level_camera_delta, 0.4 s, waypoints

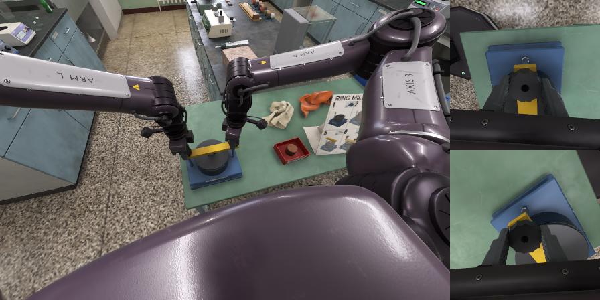R 37 508 343, 0 100 0, -26 0 -97, 42. L -153 506 295, 0 100 0, -10 0 99, 42. Base. Head -20 59. Camera 695, 0 86 51, 100 0 0

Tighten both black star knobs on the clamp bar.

R499500501499589500516 L501500499500590500513 B500500500
